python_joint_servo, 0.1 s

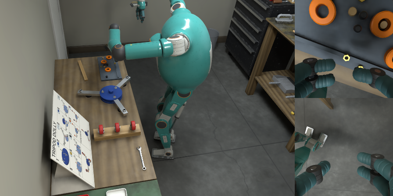R joints 71 97 -41 131 -69 96 -62, 307 -310 210, 0 0 -100, 47 -88 0, 40, tips 0 -29 145, 12 28 146, -12 28 146. L joints 85 37 -71 98 -96 90 27, 428 39 58, -1 1 -100, 63 -78 -2, 22, tips 0 20 129, 12 -19 130, -12 -19 131. Torso joints 482. Base. Camera 46 1694 1187, 6 -75 -66, -99 -13 5
right.servo_j([1.231, 1.687, -0.715, 2.286, -1.199, 1.670, -1.083])
right.gripper.move(0.040)
right.move_thumb(0.000, -0.029, 0.145)
right.move_index(0.012, 0.028, 0.146)
right.move_middle(-0.012, 0.028, 0.146)
left.servo_j([1.490, 0.646, -1.236, 1.712, -1.670, 1.576, 0.464])
left.gripper.move(0.022)
left.move_thumb(0.000, 0.020, 0.129)
left.move_index(0.012, -0.019, 0.130)
left.move_middle(-0.012, -0.019, 0.131)
torso.move(0.482)
base.move(0.000, 0.000, 0.000)

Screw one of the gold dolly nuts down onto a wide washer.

right.servo_j([1.230, 1.688, -0.715, 2.286, -1.198, 1.669, -1.083])
right.gripper.move(0.039)
right.move_index(0.012, 0.027, 0.146)
left.servo_j([1.469, 0.632, -1.251, 1.701, -1.700, 1.550, 0.472])
left.gripper.move(0.023)
left.move_thumb(0.000, 0.021, 0.129)
